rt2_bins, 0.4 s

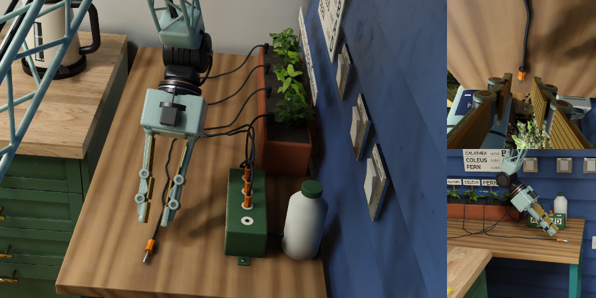R 515 -244 63, -68 10 -72, -15 -99 0, 32. Camera -330 -349 843, 81 -2 -59, 3 -100 7

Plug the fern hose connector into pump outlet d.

0 121 129 126 128 130 127 208
